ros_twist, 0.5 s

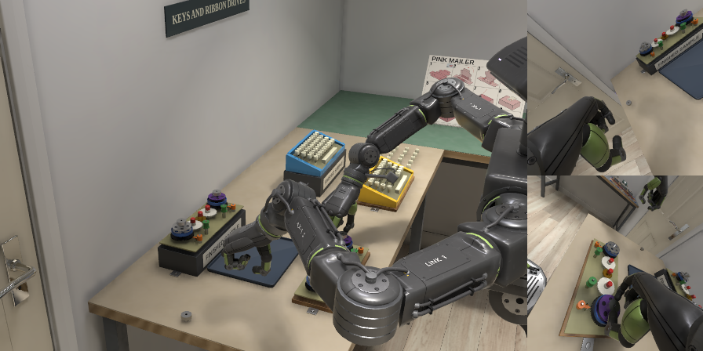R 439 -156 890, 0 0 -100, 33 94 -1, 10, tips 17 29 107, 19 63 108, 7 45 63, -10 41 57, -21 40 52. L 517 255 1000, 0 -1 -100, -100 -2 0, 11, tips 17 -28 106, 18 -66 108, 6 -43 74, -10 -40 66, -21 -39 59. Base. Camera 66 1184 1687, 37 -83 -41, -91 -41 0

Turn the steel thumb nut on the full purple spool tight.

right_twist: {linear: {x: -0.002, y: -0.002, z: 0.000}, angular: {x: -0.01, y: 0.00, z: -0.90}}
right_gripper: {position: 0.000}
right_thumb: {thumb_x: 0.000, thumb_y: 0.000, thumb_z: 0.000}
right_index: {index_x: 0.000, index_y: 0.000, index_z: 0.000}
right_middle: {middle_x: 0.000, middle_y: 0.000, middle_z: 0.000}
right_ring: {ring_x: 0.000, ring_y: 0.000, ring_z: 0.000}
right_little: {little_x: 0.000, little_y: 0.000, little_z: 0.000}
left_twist: {linear: {x: 0.000, y: 0.000, z: 0.000}, angular: {x: 0.00, y: 0.00, z: 0.00}}
left_gripper: {position: 0.012}
left_thumb: {thumb_x: 0.000, thumb_y: 0.000, thumb_z: 0.000}
left_index: {index_x: 0.000, index_y: 0.000, index_z: 0.000}
left_middle: {middle_x: 0.000, middle_y: 0.000, middle_z: 0.000}
left_ring: {ring_x: 0.000, ring_y: 0.000, ring_z: 0.000}
left_little: {little_x: 0.000, little_y: 0.000, little_z: 0.000}
cmd_vel: {linear: {x: 0.000, y: 0.000}, angular: {z: 0.000}}
